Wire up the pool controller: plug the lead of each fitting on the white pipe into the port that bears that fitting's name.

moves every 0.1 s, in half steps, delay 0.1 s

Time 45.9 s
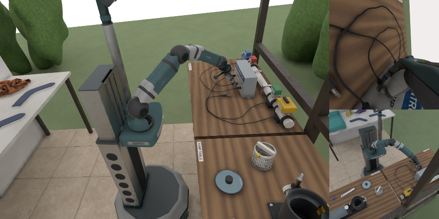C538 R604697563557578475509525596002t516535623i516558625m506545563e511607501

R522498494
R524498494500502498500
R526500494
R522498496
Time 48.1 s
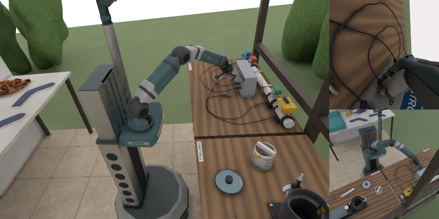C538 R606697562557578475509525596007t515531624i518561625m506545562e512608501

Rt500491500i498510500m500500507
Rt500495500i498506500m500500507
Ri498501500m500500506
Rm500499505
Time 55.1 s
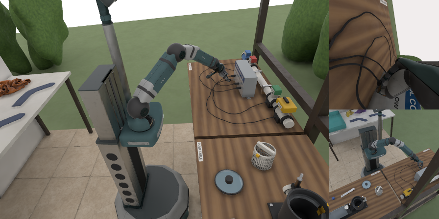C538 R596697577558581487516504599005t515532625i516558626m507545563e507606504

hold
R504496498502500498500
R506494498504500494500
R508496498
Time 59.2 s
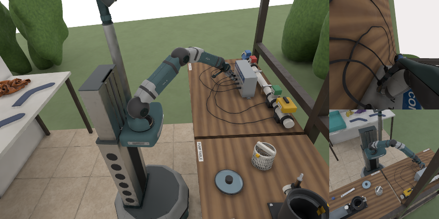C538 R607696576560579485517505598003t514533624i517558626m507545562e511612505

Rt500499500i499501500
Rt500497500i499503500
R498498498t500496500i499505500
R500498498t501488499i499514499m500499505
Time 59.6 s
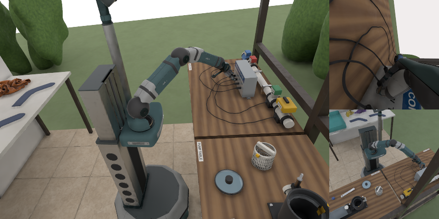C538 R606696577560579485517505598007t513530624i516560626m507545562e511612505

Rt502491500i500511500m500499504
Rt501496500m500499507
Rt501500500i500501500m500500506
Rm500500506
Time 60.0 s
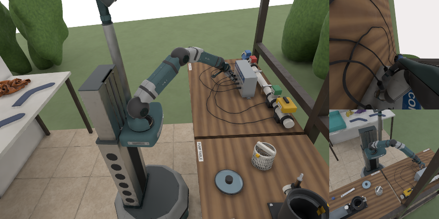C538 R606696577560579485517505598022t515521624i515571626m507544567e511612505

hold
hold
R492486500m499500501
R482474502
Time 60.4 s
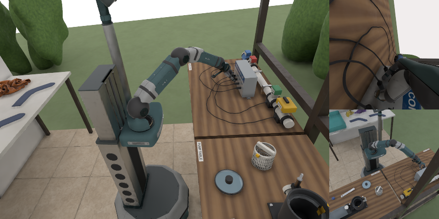C538 R606696577560579485517505598021t515522624i515571626m507544573e511612505

R466456499500498500500
R456444491500496500500
R448434481
R442430473500498500500
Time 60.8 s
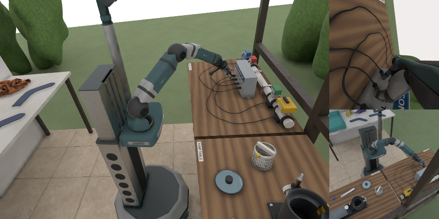C538 R600689576560579487516505599021t515522624i515571626m506543574e507604503

R439428469
R439430467500498502500
R443434469498498502500
R452440473
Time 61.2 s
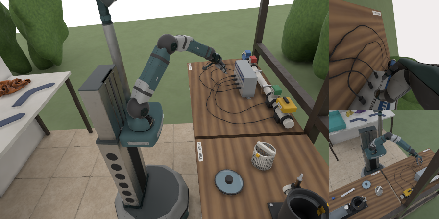C538 R587674570560579488514504599021t515522624i515571626m506543574e496589495

R462454479500498500500
R474466484
R486482490
R496492496
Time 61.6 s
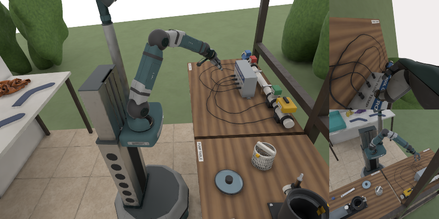C538 R579665566561579489512504599021t515522624i515571626m506543574e487581489

hold
hold
hold
hold
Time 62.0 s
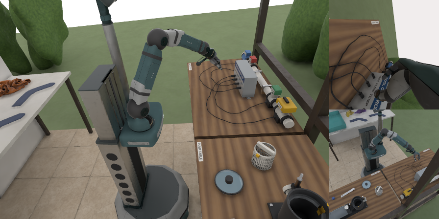C538 R578664565561579489512504599021t515522624i515571626m506543574e487581488

hold
hold
hold
hold
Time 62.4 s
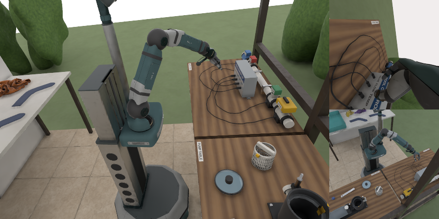C538 R578664565561579489512505599021t515522624i515571626m506543574e487581488

done
